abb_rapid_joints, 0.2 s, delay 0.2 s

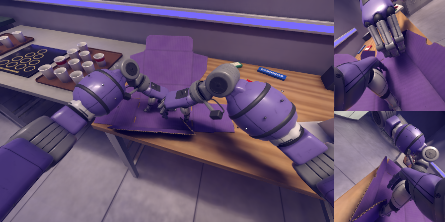R joints 72 31 -45 106 66 -72 -30, 501 -25 68, 15 3 -99, 19 98 6, 58, tips 15 3 126, 21 74 125, 4 76 124, -12 75 122. L joints 83 18 -48 65 77 -73 -60, 586 27 10, 5 -1 -100, -5 100 -2, 78, tips 15 18 119, 15 -107 123, 6 -44 74, -10 -40 66. Torso joints 379. Base. Head 0 49. Camera 179 0 474, 65 0 -76, 0 -100 0
T_ROB_R: MoveAbsJ [72.3,31.1,-45.4,105.5,65.5,-71.9,-29.8], vmax, fine, tool0;
T_ROB_R: g_MoveTo 57.6;
T_ROB_R: Set_thumb [15.1,2.6,126.1];
T_ROB_R: Set_index [20.8,73.9,124.5];
T_ROB_R: Set_middle [4.3,76.4,124.4];
T_ROB_R: Set_ring [-12.3,75.3,121.6];
T_ROB_L: MoveAbsJ [82.9,17.5,-48.3,64.8,76.6,-73.3,-59.9], vmax, fine, tool0;
T_ROB_L: g_MoveTo 78.0;
T_ROB_L: Set_thumb [14.5,17.6,119.5];
T_ROB_L: Set_index [15.2,-107.1,123.1];
T_ROB_L: Set_middle [6.1,-43.6,74.3];
T_ROB_L: Set_ring [-10.0,-40.2,66.2];
Set_torso [378.6];
Set_base [0.0,0.0,0.0];
Set_head [0.1,49.3];

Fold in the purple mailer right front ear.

T_ROB_R: MoveAbsJ [69.0,31.3,-47.0,107.5,63.6,-68.8,-32.4], vmax, fine, tool0;
T_ROB_R: g_MoveTo 46.3;
T_ROB_R: Set_thumb [15.8,10.8,125.6];
T_ROB_R: Set_index [20.8,69.2,124.6];
T_ROB_R: Set_middle [4.3,71.5,124.5];
T_ROB_R: Set_ring [-12.3,76.3,121.6];
T_ROB_L: MoveAbsJ [82.6,16.9,-49.1,63.6,76.2,-73.4,-60.4], vmax, fine, tool0;
T_ROB_L: g_MoveTo 78.7;
T_ROB_L: Set_thumb [17.5,16.6,119.5];
T_ROB_L: Set_index [20.3,-113.3,120.0];
T_ROB_L: Set_middle [6.1,-43.5,74.5];
T_ROB_L: Set_ring [-10.0,-40.2,65.5];
Set_base [0.1,0.0,0.0];
Set_head [0.2,49.3];
